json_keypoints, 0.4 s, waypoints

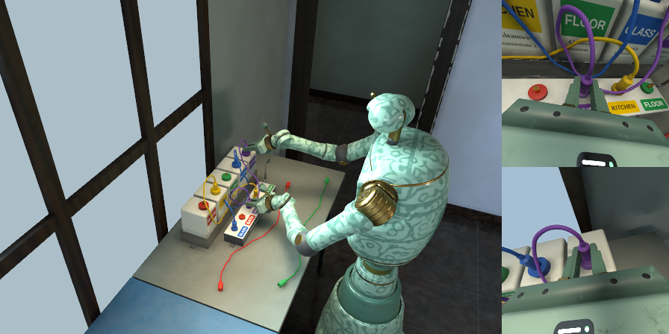R 712 -245 217, 89 0 -46, 0 -100 0, 19. L 600 -29 79, 86 -22 -46, -25 -97 0, 19. Base. Camera 23 1351 1346, 31 -75 -58, -92 -39 1
{"right": {"points": [605.7, -245.0, 272.1, 712.2, -226.0, 216.6, 712.0, -264.9, 216.6]}, "left": {"points": [496.8, -2.3, 133.9, 595.5, -47.5, 79.2, 605.1, -10.0, 79.2]}, "base": [0.0, 0.0, 0.000]}

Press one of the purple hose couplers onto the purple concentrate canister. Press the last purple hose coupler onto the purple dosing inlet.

{"right": {"points": [605.3, -245.0, 272.1, 712.0, -216.0, 216.9, 711.7, -274.9, 216.9]}, "left": {"points": [496.8, -2.3, 134.8, 593.1, -57.1, 80.4, 607.7, -0.3, 80.5]}, "base": [-0.2, 0.1, 0.000]}
